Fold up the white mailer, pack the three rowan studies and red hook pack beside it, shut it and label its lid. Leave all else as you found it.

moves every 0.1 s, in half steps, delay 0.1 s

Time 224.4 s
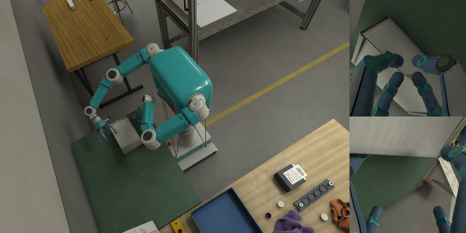C559 R353823410551556435510421440110t500438623i560500623m500562623r439500623e370769498 L402823444448585491573550548020t500516623i516500623m500483623r484500623e441772378

hold
hold
R495480519497498505500 L519478474t500504500i504500500m500496500r496500500
R490462539491498512500 L536460447t500505500i505500500m500495500r495500500
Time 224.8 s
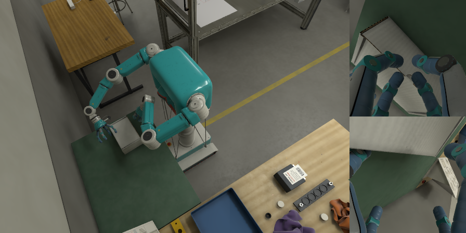C559 R353822411551556435512421440110t500438623i561500623m500562623r439500623e368768500 L404822442448585491573550548021t500517623i517500623m500483623r483500623e442771376

R488454549488498516500 L542452438t500505500r495500500
R491458547490498514500 L541454440498500500500e534464438
R489458547490496514500 L540454438496502499500
R489458545490496514500 L532452438490508498500
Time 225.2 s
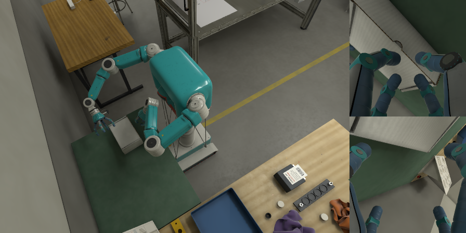C559 R350813421545556431522418447110t500438623i561500623m500562623r439500623e362759517 L413812428448585491573550546030t500522623i521500623m500479623r479500623e450764362

R489456545490498514500 L515452440474520496500
R489456547490498516500 L497454444456534493500
R492458550491502518500 L488458450449542490500
R498462551493510521500 L485460451449542490500
